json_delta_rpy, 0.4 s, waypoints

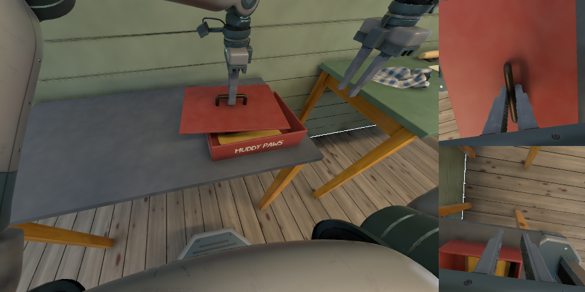R 480 -503 201, 0 0 -100, -100 -4 0, 34. L 560 -140 156, -1 1 -100, 99 -11 -1, 14. Base. Camera 129 -17 459, 60 -11 -79, -18 -98 0

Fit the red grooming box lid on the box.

{"right": {"position": {"x": -0.1, "y": 0.2, "z": 0.0}}, "left": {"position": {"x": -9.6, "y": -66.9, "z": -7.9}, "rotation": {"roll": -0.5, "pitch": -0.4, "yaw": 8.3}, "grip": 0.00}, "base": {"forward": 0.0, "left": -0.2, "turn_left": 0.0}}
